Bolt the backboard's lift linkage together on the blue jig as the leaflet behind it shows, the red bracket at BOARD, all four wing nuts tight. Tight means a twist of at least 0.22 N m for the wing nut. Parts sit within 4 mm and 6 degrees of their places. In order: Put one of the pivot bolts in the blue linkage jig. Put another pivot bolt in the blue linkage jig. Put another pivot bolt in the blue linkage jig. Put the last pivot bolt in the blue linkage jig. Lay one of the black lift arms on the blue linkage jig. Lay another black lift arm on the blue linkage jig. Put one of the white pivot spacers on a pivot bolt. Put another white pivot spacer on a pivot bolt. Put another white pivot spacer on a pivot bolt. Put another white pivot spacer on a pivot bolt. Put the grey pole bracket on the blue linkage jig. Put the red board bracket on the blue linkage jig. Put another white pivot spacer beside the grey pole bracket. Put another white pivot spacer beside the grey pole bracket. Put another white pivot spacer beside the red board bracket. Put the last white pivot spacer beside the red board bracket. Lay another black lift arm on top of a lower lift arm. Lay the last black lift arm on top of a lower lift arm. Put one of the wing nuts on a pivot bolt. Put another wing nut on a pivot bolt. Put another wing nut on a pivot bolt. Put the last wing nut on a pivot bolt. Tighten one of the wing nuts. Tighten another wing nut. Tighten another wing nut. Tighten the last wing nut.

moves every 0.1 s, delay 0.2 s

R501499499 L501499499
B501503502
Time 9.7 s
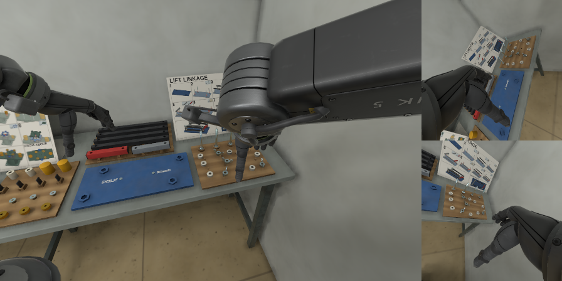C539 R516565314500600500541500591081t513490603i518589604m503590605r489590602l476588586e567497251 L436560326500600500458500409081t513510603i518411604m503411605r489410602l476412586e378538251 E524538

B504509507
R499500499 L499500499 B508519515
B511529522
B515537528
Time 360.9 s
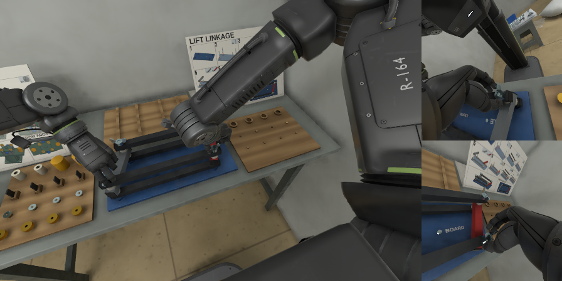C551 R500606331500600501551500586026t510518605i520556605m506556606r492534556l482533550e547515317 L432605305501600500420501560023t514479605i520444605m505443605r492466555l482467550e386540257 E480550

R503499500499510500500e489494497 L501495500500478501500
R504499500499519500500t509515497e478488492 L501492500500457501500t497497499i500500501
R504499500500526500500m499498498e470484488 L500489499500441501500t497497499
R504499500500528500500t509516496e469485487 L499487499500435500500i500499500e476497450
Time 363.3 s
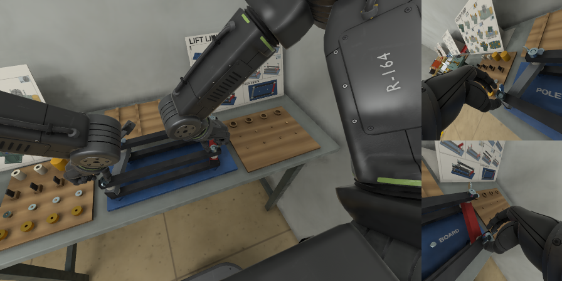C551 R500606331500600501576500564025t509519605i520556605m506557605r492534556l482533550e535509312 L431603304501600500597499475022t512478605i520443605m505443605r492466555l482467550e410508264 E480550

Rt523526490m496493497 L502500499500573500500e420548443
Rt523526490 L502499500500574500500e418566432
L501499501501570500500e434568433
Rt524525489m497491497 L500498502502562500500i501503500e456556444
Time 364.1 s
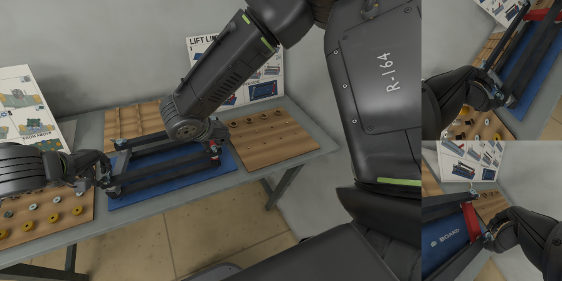C551 R501606331500600501576499565025t509520604i520556605m506559606r492534556l482533550e536509312 L431605305500600498488498401024t514479605i519442606m505443605r492466555l482467550e377534234 E480550

Rt524525490 Lt497497499i501504499
Rm496490496 Lt496497499
Rt524525490 Lt495496499
Rm497489496 Lt494496499
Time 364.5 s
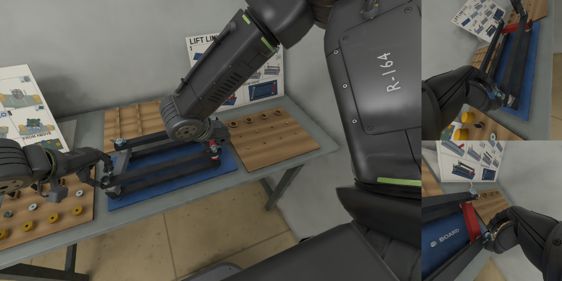C551 R501606331500600501576499565025t509520604i520556605m506558606r492534556l482533550e536509312 L430605305500600500462500408025t516480605i519442606m505443605r492466555l482467550e375538230 E480550

Rt524524491m497489496 L503499499500501501500i502504499
L503499499500508501500t493495499e499508500
Rm497489496 L503499499500518500500
L503499499500525500500t493494499
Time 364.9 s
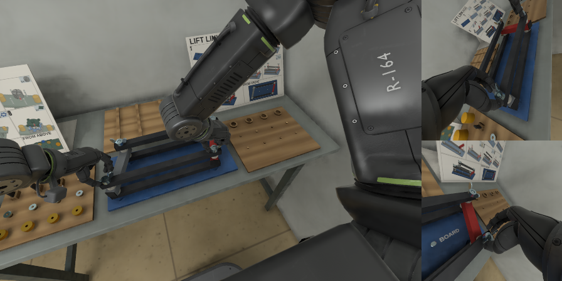C551 R501606331500600501576499565025t509520604i520556605m506558606r492534556l482533550e536509312 L430605305500600500461500408024t515480605i520443606m505443605r492466555l482467550e375538230 E480550

L503498500500528500500
Rt525524491m497489495 L503498500501522500500t493494498i500505499
hold
Lt491493498
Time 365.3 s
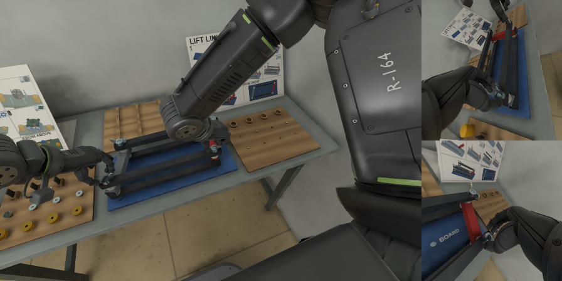C551 R501606331500600501576499565025t509519605i520556605m505557606r492534556l482533550e536509312 L430605305500600500441500419024t515479605i520442606m505443605r492466555l482467550e374540230 E480550

Rm497488495
Lt490492497
Li501506498
L503499499500506500500t489492497
L503499499499515500500
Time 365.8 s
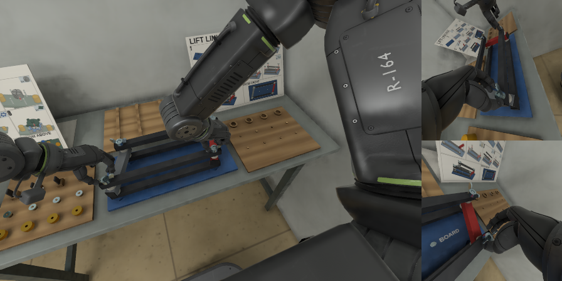C551 R501606331500600501576499565025t509519605i520556605m505557606r492534556l482533550e536509312 L430605305500600500433500426024t516480605i520443606m505443605r492466555l482467550e374541230 E480550

L503499499500523500500t491494498i501504499
Rm497488494 L504498500500528500500t496492498i500504499m500503499
Rt525524491 L504498499500526500500t498488497i500506499m500505498r500500497l500500498
L503498499500518500500t497483495i500508498m500507497
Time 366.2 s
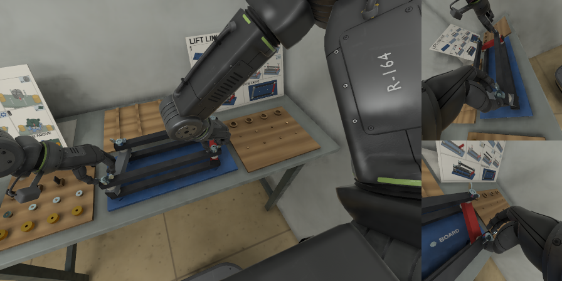C551 R501606331500600501576499565026t509519605i520556605m505557606r492534556l482533550e536509312 L430605305500600500425500434024t515480604i520442605m505443605r492466555l482467550e374542231 E480550

Rt525524492 Lt496482495i501509498
Lt494484496i501509498r500500498l501500498
Lt493486496m500501500r500500498
Lt493490497i501508498m500499501r500500498l501500498
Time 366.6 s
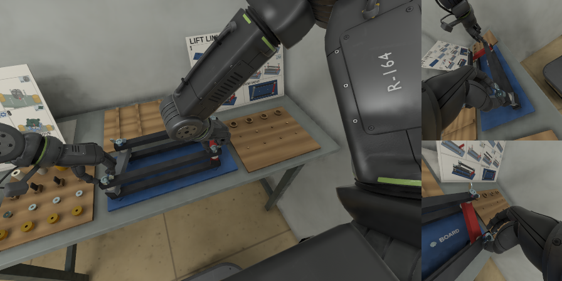C551 R501606331500600501576499565026t509519605i520556605m505557605r492534556l482533550e536509312 L431605306500600500412500452020t521478604i518442605m505449603r492466553l482467548e375544233 E480550

R504499499499502500500t525522491i500502500m497489494 L504498498500500500500t494491498i501507498m500498501
R504498499499491500500t525517493i500507500m496495495 L503498498500489501500t493497499i501503499m500494502
R503497498499478500500t526510494i500513500m495502496 L503497498500476501500t492507501i502494501m500486503r500500502l500500501
R503493498499472500500t526505496i500513500m495507497 L502493497500470501500t492516501i502487500m500481502r500500503e499486488
R503486498499473500500t523503496i500509500m495509498 L502486498500471500500t493517500i502486500m500484501r500500503l500500503
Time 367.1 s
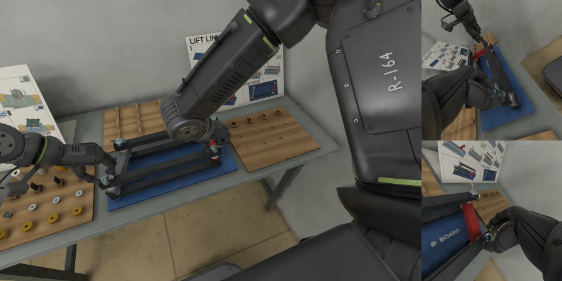C551 R501606331500600501573499568027t510519605i520559605m505557605r492534556l482533550e537509312 L431605306500600500413500450018t521476604i518442605m505448603r492466551l483467546e375544233 E480550

R503470500499482500500t517502497m496508499 L499472497500480500500t495514499i501488499r500499503l500500503
R505455500t513501497m500507501e532475480 L495458494500489500500t498506500i501496500r500500502
R519444498499498500500t493493502m504506503e546472472 L486445486500495500500t500501500i500499500
R534440495500501500500t484489503m505504503e558474467 L479440475500497500500i500501500l500500501
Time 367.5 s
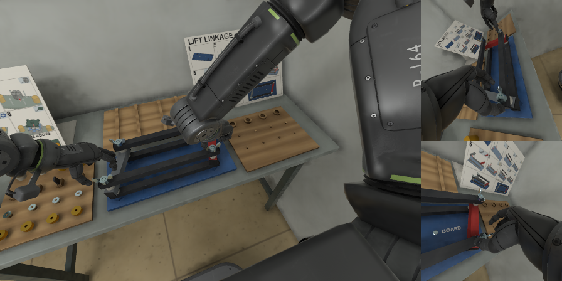C551 R501603331500600501551499586040t528516603i520571605m500565602r492534556l482533550e542505310 L430602305499600500432499427048t513490605i520430605m505430606r492466553l482467548e373539229 E480550

R542454493500502501500t482490503e559484470 L475452469
R542473493m503500501 L476471469500499500500
R530490496499501500500t492497500 L482488479
L489496489
